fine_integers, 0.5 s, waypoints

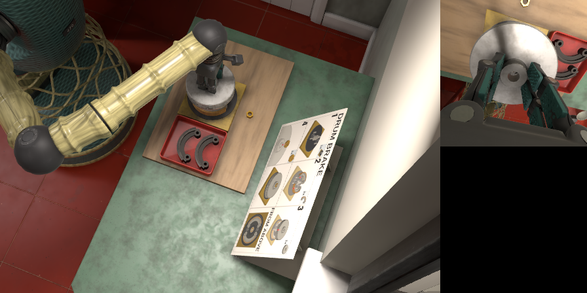R 698 29 185, 0 0 -100, 19 -98 0, 38. Camera 1115 -612 1766, -17 29 -94, 85 53 1
69770,2859,18517,31255,2980,57,3782

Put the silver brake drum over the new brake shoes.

69599,3904,14873,31310,2984,87,0
